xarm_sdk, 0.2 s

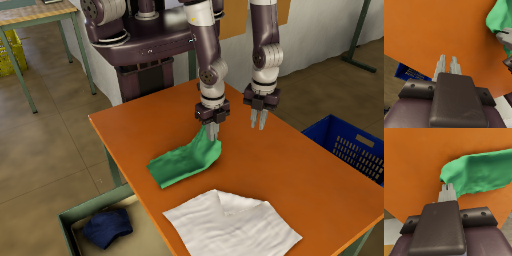R 404 -31 877, 0 0 -100, -2 -100 0, 2. L 472 94 912, 0 -1 -100, -87 -50 0, 15. Base. Camera 992 -461 1481, -67 41 -62, 54 84 -3
right.set_servo_cartesian([403.9, -31.1, 877.2, 180.0, 0.0, -1.1])
right.set_gripper_position(19)
left.set_servo_cartesian([472.3, 94.0, 912.3, 179.8, -0.5, -59.9])
left.set_gripper_position(133)
base.move(0.0, 0.0, 0.0)

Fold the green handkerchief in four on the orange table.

right.set_servo_cartesian([398.4, -17.7, 846.1, 180.1, -0.2, -1.1])
right.set_gripper_position(27)
left.set_servo_cartesian([472.6, 94.2, 912.1, 179.7, -0.5, -59.9])
base.move(-0.1, 0.0, 0.0)
